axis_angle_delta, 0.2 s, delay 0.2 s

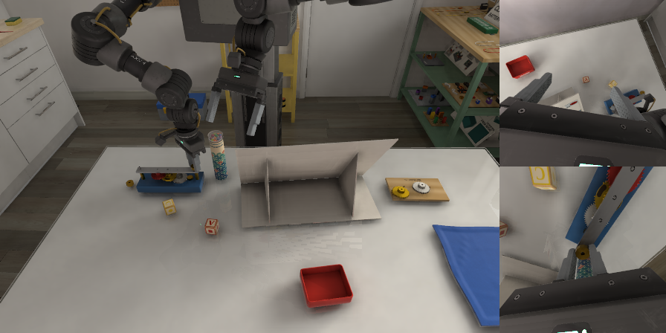R 418 -71 91, 0 0 -100, -58 -81 0, 25. L 530 116 349, 56 -17 -81, -30 -95 0, 110. Base. Camera 1126 356 758, -72 -24 -65, -27 96 -5

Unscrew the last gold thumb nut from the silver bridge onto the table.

right position: 0.0 0.0 0.0; rotation: 0.00 -0.01 1.00 33.4; gripper: 4.0
left position: 0.0 0.0 0.0
base: 0.0 0.0 0.0
